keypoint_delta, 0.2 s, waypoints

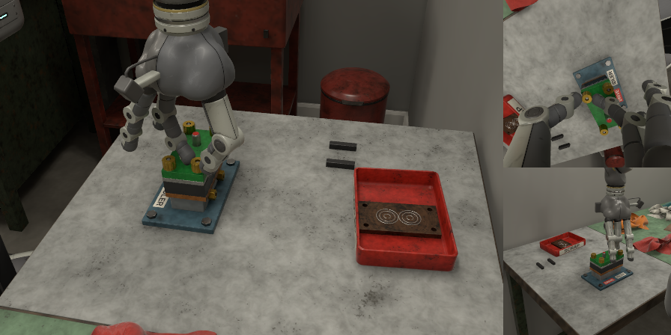R -81 406 567, 0 100 0, -78 0 63, 15, tips 0 -21 175, 30 98 175, 0 18 178, -30 101 173. Base. Camera 512, -2 60 80, 100 3 0

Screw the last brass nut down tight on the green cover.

R500497499511500532489500468t500499500i500501500m500500500r500499501 B501500500
